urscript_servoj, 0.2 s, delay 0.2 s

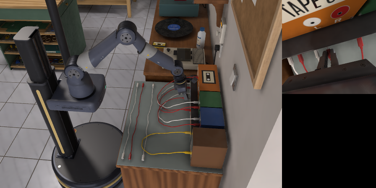R joints -5 59 66 -2 38 7, 676 55 46, 28 0 -96, 1 -100 0, 12. Torso joints 476. Base. Camera 614 -1123 1154, -13 72 -68, 99 13 -5
servoj([-0.0957, 1.0382, 1.1565, -0.0358, 0.6587, 0.1150])
rq_move(228)
set_torso([0.476])
set_base([0.000, 0.000, 0.0000])

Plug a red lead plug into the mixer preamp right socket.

servoj([-0.0953, 1.0673, 1.0963, -0.0427, 0.6715, 0.1180])
rq_move(255)
set_base([0.000, 0.000, 0.0001])
